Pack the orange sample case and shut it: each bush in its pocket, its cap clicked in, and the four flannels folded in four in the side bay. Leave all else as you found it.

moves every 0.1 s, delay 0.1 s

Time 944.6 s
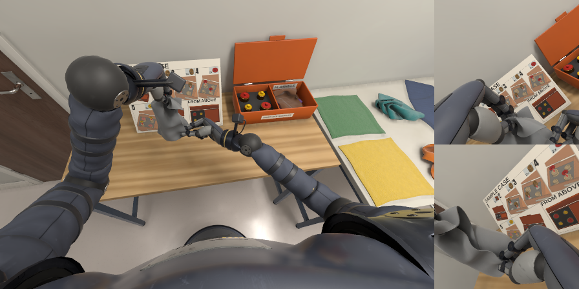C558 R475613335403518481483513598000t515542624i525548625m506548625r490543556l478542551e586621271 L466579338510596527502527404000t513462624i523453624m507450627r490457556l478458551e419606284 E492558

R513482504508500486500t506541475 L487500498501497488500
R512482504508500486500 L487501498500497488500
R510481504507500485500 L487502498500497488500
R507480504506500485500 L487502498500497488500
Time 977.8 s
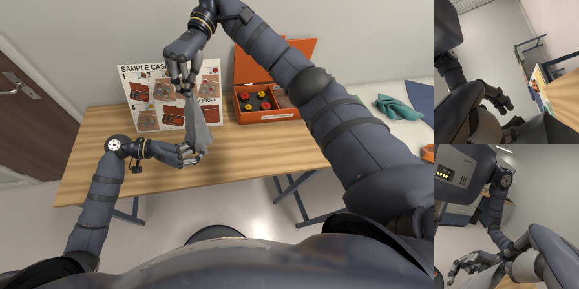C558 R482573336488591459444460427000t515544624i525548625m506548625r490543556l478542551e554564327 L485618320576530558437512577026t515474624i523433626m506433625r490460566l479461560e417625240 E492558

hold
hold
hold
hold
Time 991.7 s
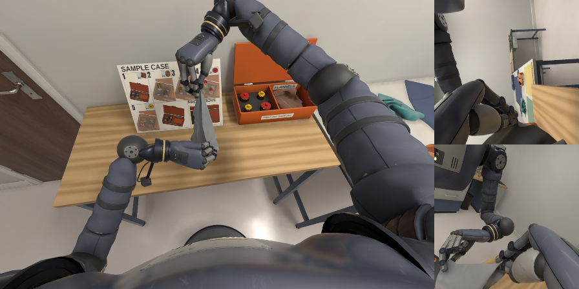C558 R487577341487594468430469436000t515544624i525548625m506547625r490543556l478542551e565562327 L497616316559556559422522558000t517457626i526451625m506455624r490457556l478458551e421627241 E492558

hold
hold
hold
hold
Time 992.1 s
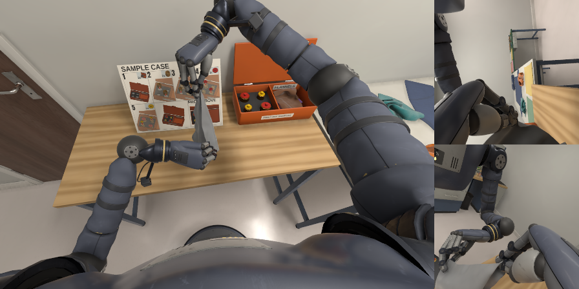C558 R487577341487594468430469436000t515544624i525548625m506548625r490543556l478542551e565562327 L497616316559556559422522558000t517457626i526451625m506455624r490457556l478458551e421627241 E492558

hold
hold
hold
hold
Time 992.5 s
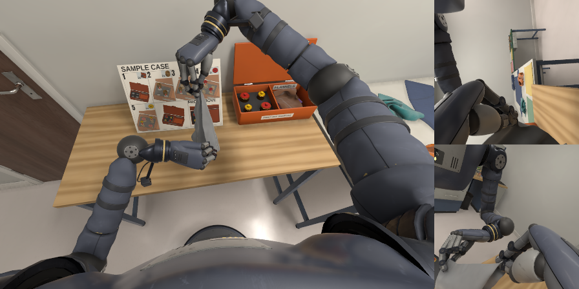C558 R487577341487594469430469436000t515544624i525548625m506547625r490543556l478542551e565562327 L497616316559556559422522558000t517457626i526451625m506455624r490457556l478458551e421627241 E492558

hold
hold
hold
hold
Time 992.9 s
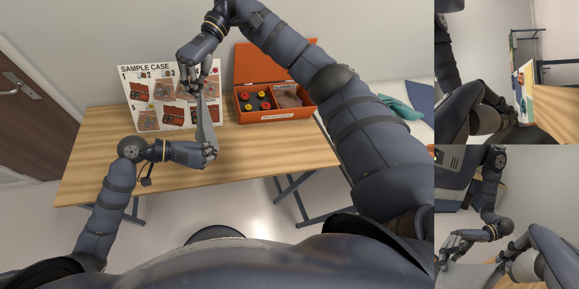C558 R487577341487594468430469436000t515544624i525548625m506548625r490543556l478542551e565562327 L497616316559556559422522558000t517457626i526451625m506455624r490457556l478458551e421627241 E492558

hold
hold
hold
hold
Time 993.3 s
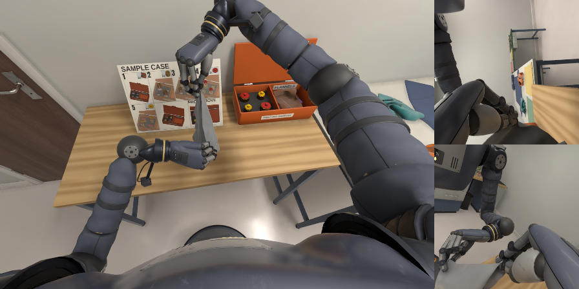C558 R487577341487594468430469436000t515544624i525548625m506548625r490543556l478542551e565562327 L497616316559556559422522558000t517457626i526451625m506455624r490457556l478458551e421627241 E492558

hold
hold
hold
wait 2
R502501502501502500500 L503498499498498501500
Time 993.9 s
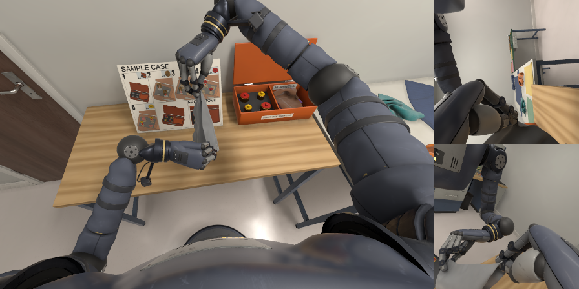C558 R487577341487594468430469436000t515544624i525548625m506548625r490543556l478542551e565562327 L497616316559556559422522558000t517457626i526451625m506455624r490457556l478458551e421627241 E492558

R505503504502503499500 L506497498495496502500
R507504506502504498500 L508496497493496503500
R508504506502505498500 L509496496492495504500
R507505506502506498500 L509495496492495504500
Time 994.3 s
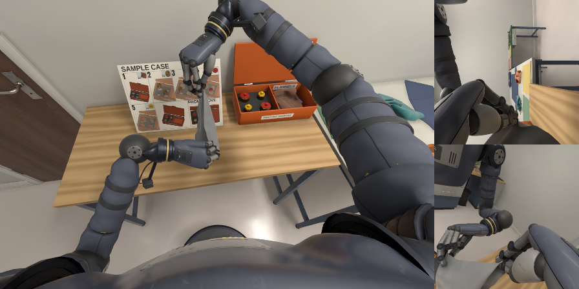C558 R490579343488595472426472439000t515544624i525548625m506548625r490543556l478542551e568562327 L500615315553563557417523551000t517457626i526451625m506455624r490457556l478458551e423627243 E492558

R507505506502506498500 L509495496492495504500
R507505506503505498500 L508496497492495504500
R508504507503505498500 L508495497492495504500
R508505506502506498500 L508495497492494504500
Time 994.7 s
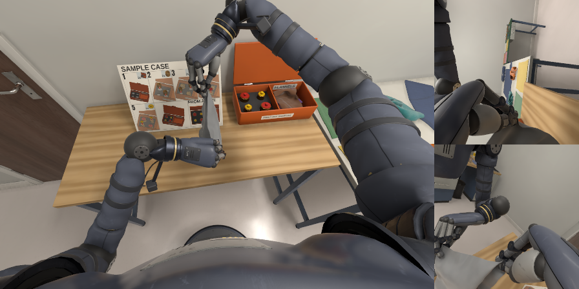C558 R493581346488596476420477444000t516544624i525549625m506548625r490543556l478542551e573562326 L503614313545573553412523542000t517457626i526451625m506455625r490457556l478458551e426627247 E492558

R507506506502506498500 L508495497492494504500e504498513
R508506506503505498500 L508494497492495503500e499495516
R507506506503505498500 L508494497493495503500e500495518
R507506506502506498500 L508494497492495504500e500494519
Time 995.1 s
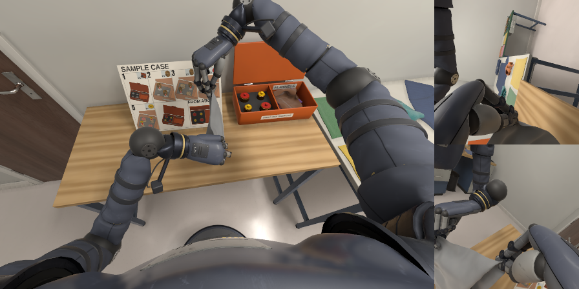C558 R496584349489598481415481450000t516544624i525549625m506547625r490543556l478542551e577563325 L506612312536580547408523532000t517457625i526451625m506455625r490457556l478458551e427626254 E492558

R507506505502505498500 L508494497492495504500e498492522
R508506506503505498500 L508493498492495504500e496490523
R508507506503506498500 L508494498492495504500e496490524
R507507505502506498500 L508494498492495503500e497488524
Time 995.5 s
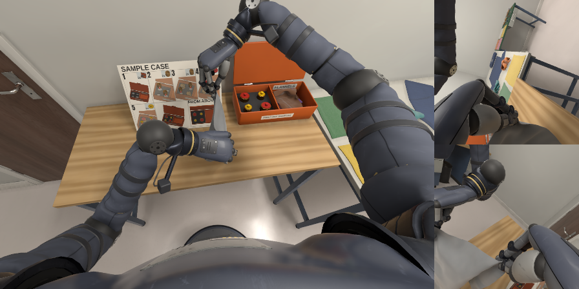C558 R499586352491598485411485457000t516544624i525549625m506547625r490543556l478542551e581563324 L509609310528587540405520523000t517457625i526450626m506455625r490457556l478458551e426622264 E492558

R507508504502505498500 L508494498492494503500e497487524
R508507504502505498500 L508493499492494504500e499486525
R508507504503505498500 L508493499492495504500e500485525
R508507505503506498500 L508493499492495503500e500484524
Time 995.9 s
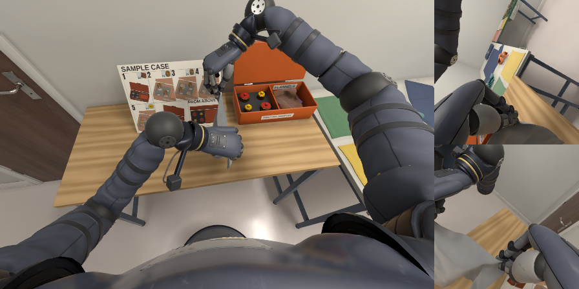C558 R502590354493599488408489463000t516544624i525549625m506547625r490543556l478542551e585564322 L513607310520593531402517512000t517456625i526450626m506455625r490457556l478458551e426616274 E492558

R507507504502506498500 L508493499492495503500e500483524
R508508504502505498500 L507493499492495504500e501482524
R508508504503505498500 L507493500492495504500e501481523
R508507503503506498500 L508493500493495504500e502480522
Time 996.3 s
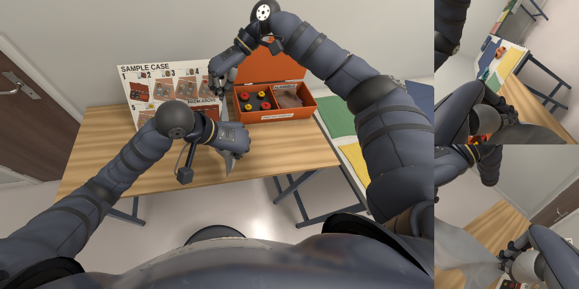C558 R506593356495600492405493470000t516544624i525549625m506547625r490543556l478542551e588565321 L515604309513597522401512503000t518456625i526450626m506455625r490457556l478458551e426608284 E492558

R508507503502506498500 L508494501493495504500e503481521
R508507503502505498500 L508494501492495503500e507485517
R508507503503505498500 L507494501492494503500e511489513
R508507502503505498500 L507493501492494504500e510486514
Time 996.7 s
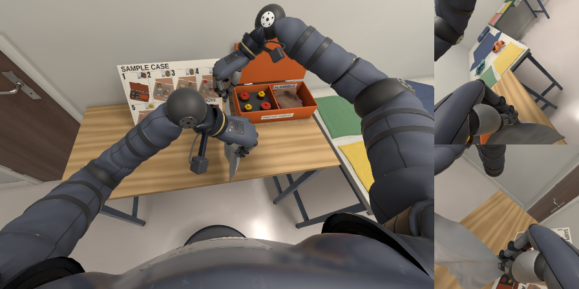C558 R509596357497600496403496478000t516544624i525549625m506547625r490543556l478542551e592565319 L518602309506599511400507495000t518456625i526450626m506455625r490457556l478458551e429601292 E492558

R508507502502505498500 L507493501492495504500e506482516
R507507502502505499500 L507494501493495503500e506485513
R506506501502504499500 L506495501494496503500
R505502501502503499500 L503497500
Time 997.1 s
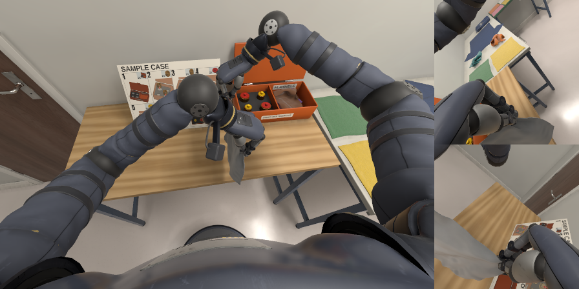C558 R512599358499600499401499484000t516544624i525549625m506547625r490543556l478542551e596566317 L521599309500600501401500487000t518456625i526450626m506455625r490457556l478458551e432595297 E492558

L501498500499499500500
hold
R499499500
hold
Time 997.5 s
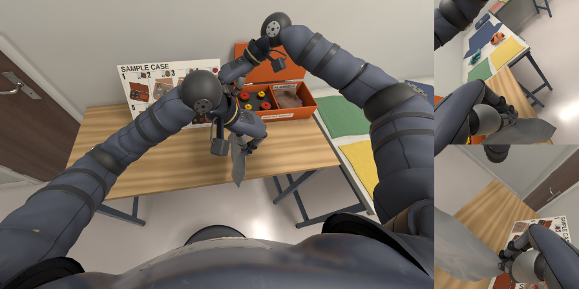C558 R513599358500600500401500485000t516544624i525549625m506546625r490543556l478542551e596566317 L521599309500600500401500487000t518456625i526450626m506455625r490457556l478458551e433595298 E492558

hold
hold
hold
hold
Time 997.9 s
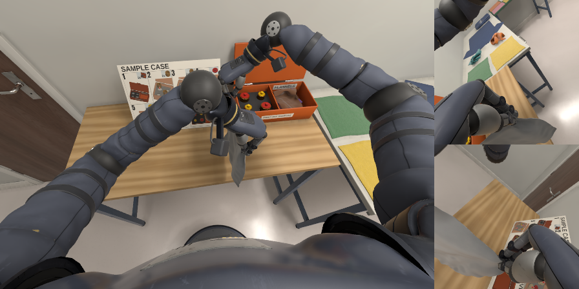C558 R512599359500600500401500485000t516544624i525549625m506546624r490543556l478542551e596566317 L521599309500600500401500487000t518456625i526450626m506455625r490457556l478458551e432595297 E492558

hold
hold
hold
hold
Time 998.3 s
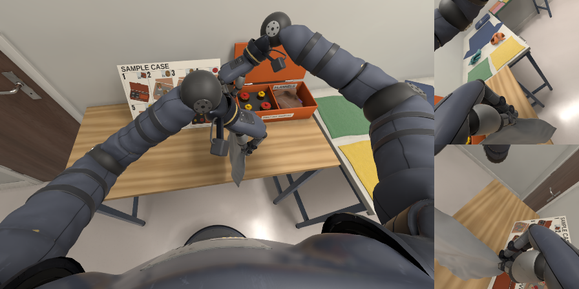C558 R512599359500600500401500485000t516544624i525549625m506546624r490543556l478542551e596566317 L521599309500600500401500487000t518456625i526450626m506455625r490457556l478458551e433595297 E492558

hold
hold
hold
hold
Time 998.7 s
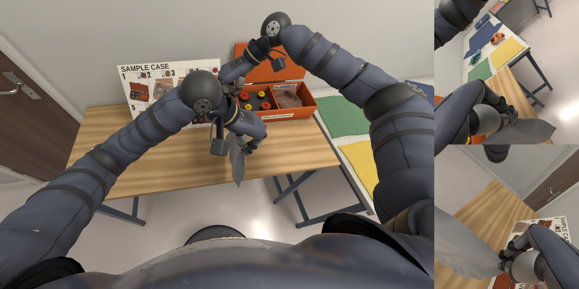C558 R513599358500600500401500485000t516544624i525549625m506546624r490543556l478542551e596566317 L521599309500600500401500487000t518456625i526450626m506455625r490457556l478458551e432595297 E492558

hold
hold
hold
hold
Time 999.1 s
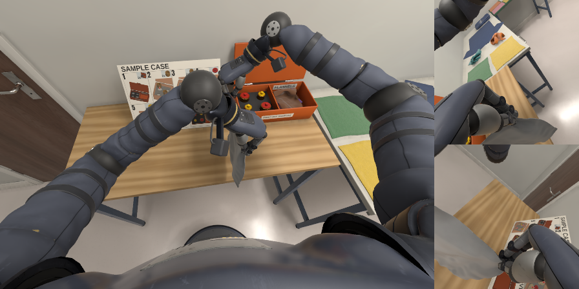C558 R513599358500600500401500485000t516544624i525549625m506546624r490543556l478542551e596566317 L521599309500600500401500487000t518456625i526450626m506455625r490457556l478458551e433595297 E492558

hold
hold
hold
hold
R498507500500500499500 L498507500
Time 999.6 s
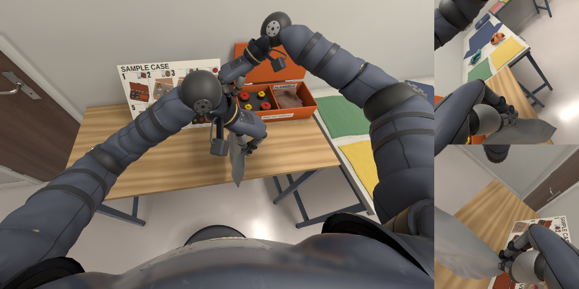C558 R513599359500600500401500485000t516544624i525549625m506546624r490543556l478542551e596566317 L521599309500600500401500487000t518456625i526450626m506455625r490457556l478458551e433595297 E492558

R496514501500500498500 L496514501500500499500
R495519501500500498500 L495519502500500498500
R494520501500501498500 L494520502500500497500
R493520500500501497500 L492520501500500497500
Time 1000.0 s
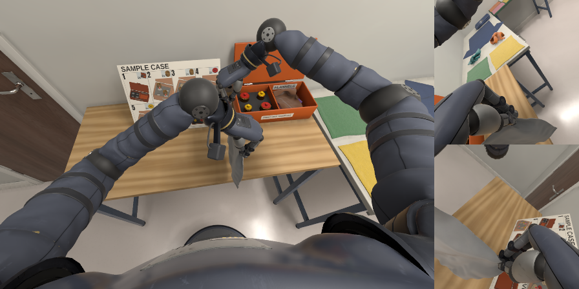C558 R511605359502600500401502485000t516544624i525549625m506545624r490543556l478542551e594568317 L520605310502600501401502487000t518456625i526450626m506455625r490457556l478458551e429599293 E492558

R491519500501500497500e491503504 L490520501500499497500
R488518499501500497500e490502504 L488518500500499497500
R485515498501500497500 L485516499501500497500
R483514497501500497500 L483514498501500497500
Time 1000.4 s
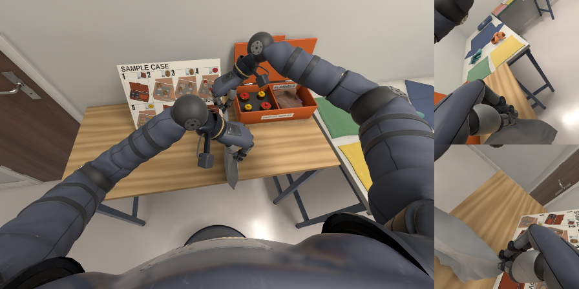C558 R507614359506600501401506486000t516544624i525549625m506546624r490543556l478542551e589570319 L515613310506600501401506486000t518456625i526450626m506455625r490457556l478458551e421604286 E492558

R482513497501500497500 L482513497500500496500
R482513497500500497500 L482512497500500496500
R482512497501500497500 L482513497500500497500
R482512497501500497500 L482513497500500497500
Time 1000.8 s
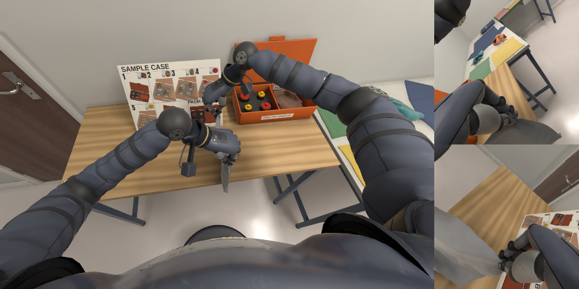C558 R499619358511599501402511485000t516544624i525549625m506546624r490543556l478542551e582572321 L508619309511599502402511486000t518456625i526450626m506455625r490457556l478458551e412607278 E492558

R482512498501500497500 L482512497500500497500
R481512497500500497500 L481512498500500497500
R482512497 L481512498500500498500
R482512497501500498500 L482512497500500498500
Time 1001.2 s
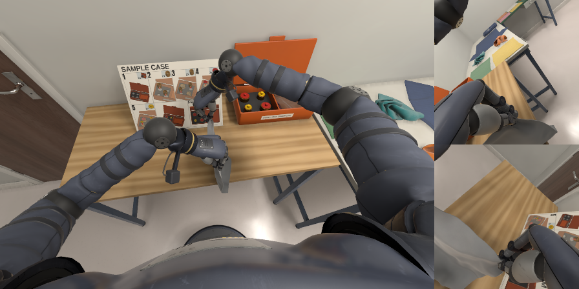C558 R492624357515599501402515485000t516544624i525549625m506546624r490543556l478542551e574574323 L500624308515599502402516487000t518456625i526450626m506455625r490457556l478458551e403608270 E492558

R482512497501500497500 L482512497500500498500
R481512497 L482512497500500497500
R481512497501501498500 L481512497
R482511497501500498500e481500503 L481512498501500498500
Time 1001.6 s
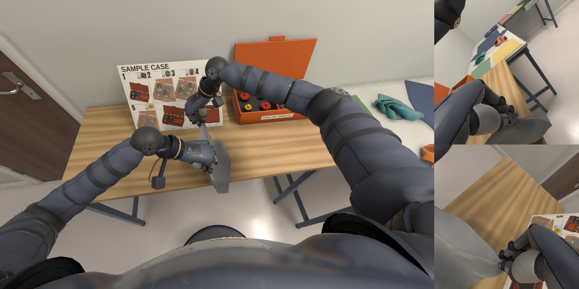C558 R484630356518598502403518485000t516544624i525549625m506546624r490543556l478542551e566576324 L493629307519598502403519487000t518456625i526450626m506455625r490457556l478458551e396607261 E492558

R482511497501500497500 L482512498501500497500
R482511497 L482512497
R481511497501500498500 L481511497500500498500
R481511497501500498500 L481511497500500498500
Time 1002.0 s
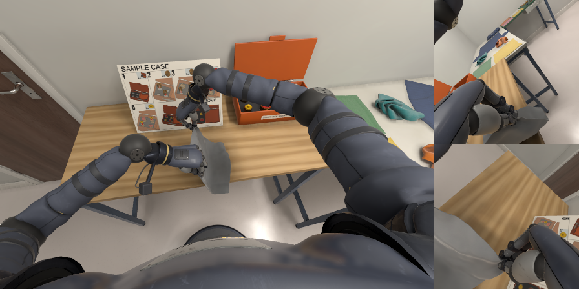C558 R476634354522598503403522486000t516544624i525549625m506545624r490543556l478542551e558576324 L485634306522598504403522487000t518456625i526450626m506455625r490457556l478458551e390605254 E492558

R480510497500500498500 L481511498500499498500
R480510497 L480510498500499498500
R480509497501500499500 L480510497
R481509497501500499500 L480509497500500499500
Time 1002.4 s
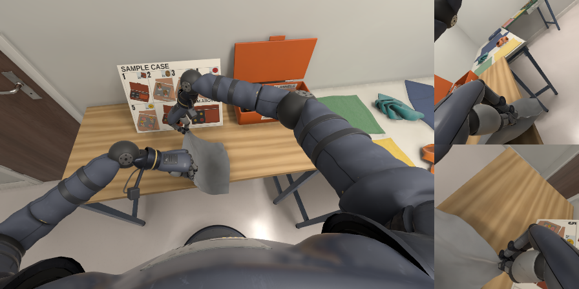C558 R468639353524597503404524486000t516544624i525549625m506546624r490543556l478542551e548577323 L477638305525597504404525486000t518456625i526450626m506455625r490457556l478458551e385602247 E492558

R481508496501500499500 L481509497
R481508496 L480508497500500499500
R480508497500500499500 L480509497500501498500
R479508497500500499500 L480508497
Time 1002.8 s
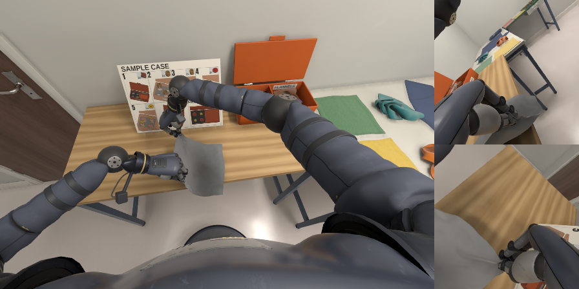C558 R460642352526597504404526486000t516544624i525549625m506545624r490543556l478542551e538578321 L468642304526596504404526487000t518456625i526450626m506455625r490457556l478458551e380598241 E492558

R479507497 L479507497
R479506497 L479506497
R480505497 L480506497
R481504497 L482505497
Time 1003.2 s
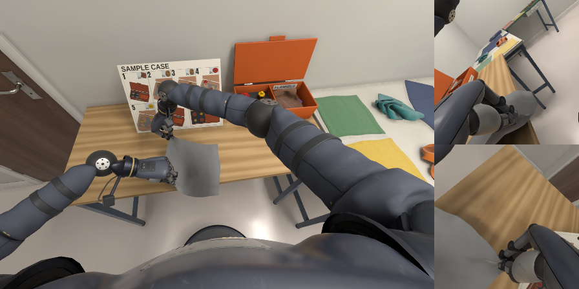C558 R451646351527596503405527486000t516544624i525549625m506546624r490543556l478542551e527579317 L459645303527596504405527487000t518456625i526450626m506455625r490457556l478458551e377594237 E492558

R484503497 L485504497
R491502498 L491502499
hold
L501500500
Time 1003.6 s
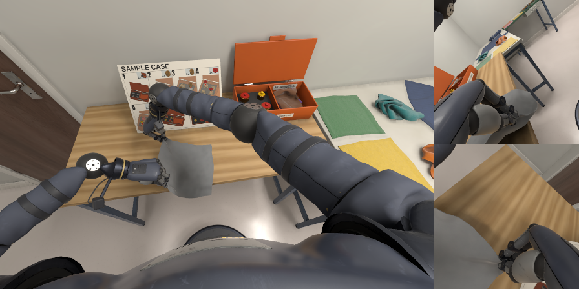C558 R445647350527596504405527486000t516544624i525549625m506545624r490543556l478542551e521578314 L454646302527596504405527487000t518456625i526450626m506455625r490457556l478458551e376593235 E492558

hold
hold
hold
R500500500500500499500
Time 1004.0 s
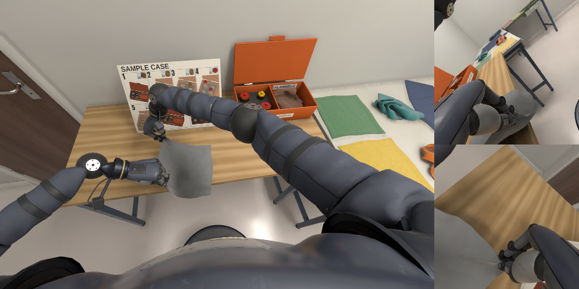C558 R445647350526596504405527486000t516544624i525549625m506545624r490543556l478542551e521578314 L454646302527596504405527487000t518456625i526450626m506455625r490457556l478458551e376593235 E492558

R500500500
hold
R503498500500501502500 L502498500500500502500
R509495501500502506500e528503512 L505496499499501506500
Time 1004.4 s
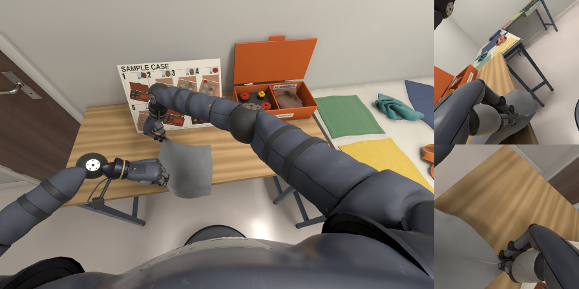C558 R445647350527596503405527486000t516544624i525549625m506545624r490543556l478542551e522578315 L454646302527596504405527487000t518456625i526450626m506455625r490457556l478458551e376593235 E492558

R517493501499503510500 L510494498498502510500
R522492501499503512500 L514492498498503513500
R523492501499504514500 L516492498499503514500
R523494501499504514500 L516494499499503513500
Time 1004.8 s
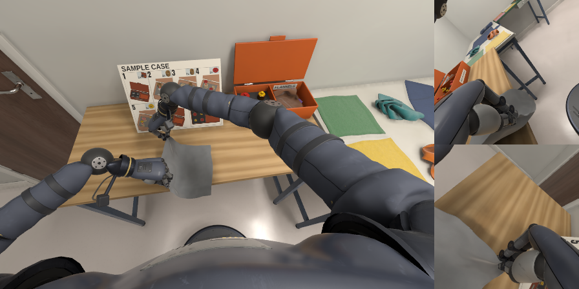C558 R452644350513599502401513489000t516544624i525549625m506545624r490543556l478542551e542582320 L458644301512599501401512490000t518456625i526450626m506455625r490457556l478458551e377594242 E492558

R523495500499503513500 L517495499499503513500
R523496500498503512500 L518496499499503513500
R524498501498503513500t505540475 L519498500499503513500
R524500501499502514500 L520500500499503513500
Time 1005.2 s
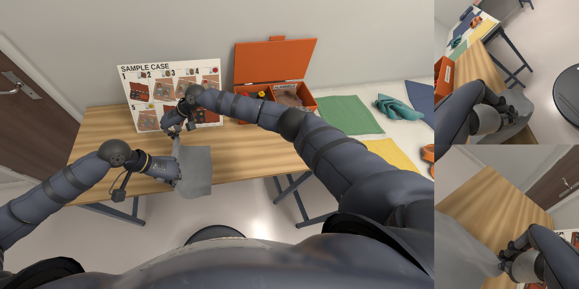C558 R461642350494600500400494494000t516544624i525549625m506545624r490543556l478542551e560588318 L464642300493600500400493494000t518456625i526450626m506455625r490457556l478458551e385599254 E492558

R524503501499502514500e536515487 L520501500499502514500
R524504500499502514500 L520504500500501514500
R523506500499501514500 L521506500500501514500
R522508500500501514500 L521507500500502514500
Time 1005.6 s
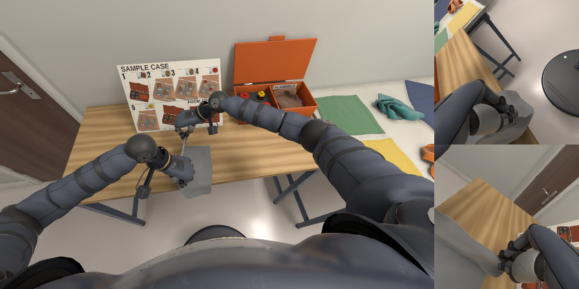C558 R470643350473596500404473497000t516544624i525549625m506545624r490543556l478542551e574595312 L472643300473596499404473497000t518455625i526450626m506455624r490457556l478458551e396604266 E492558

R522510501500501514500 L521508500500502514500
R522512501499501514500 L520511500500501514500
R520513501499500514500 L519513500500500514500
R519515500500500513500 L518514499500500514500
